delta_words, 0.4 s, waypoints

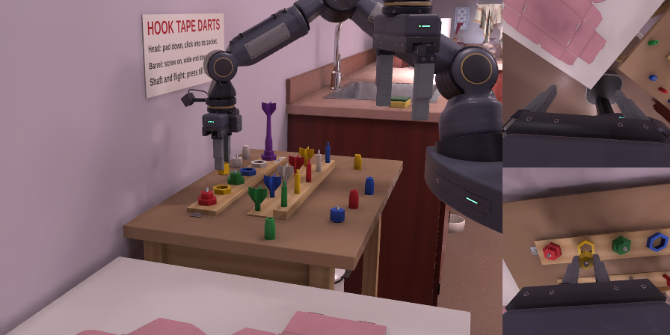R -69 343 1329, 0 100 -1, 36 0 93, 25. L 207 127 815, 0 100 0, -18 0 98, 110. Camera 1266, 0 26 97, 100 0 0

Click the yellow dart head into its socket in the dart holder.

R left 2 down 3 away 1 tipaway 0 close 25 L right 1 near 1
